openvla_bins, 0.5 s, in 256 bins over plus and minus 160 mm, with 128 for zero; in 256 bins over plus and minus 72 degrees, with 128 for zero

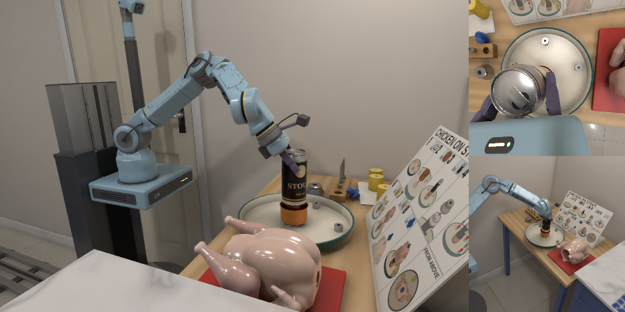R 152 28 724, 62 78 5, -26 27 -93, 66. Base. Camera 401, -5 -96 -26

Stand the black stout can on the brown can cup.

130 151 135 128 128 128 216 128 128 128
